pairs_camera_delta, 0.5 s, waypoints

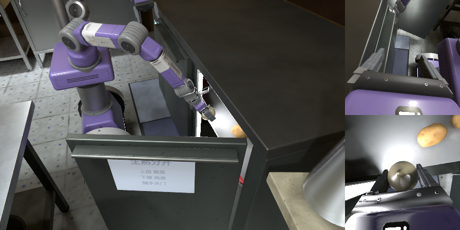R 182 -8 1218, 59 49 64, 27 63 -73, 72. L -128 -510 1309, 27 95 -15, -96 25 -11, 94. Camera 1321, -4 -75 -65

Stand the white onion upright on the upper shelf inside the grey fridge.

R: position x=+74 y=+6 z=+47 rotation rx=-0.1 ry=+0.3 rz=-0.1 grip=-8 | L: position x=+0 y=+0 z=+0
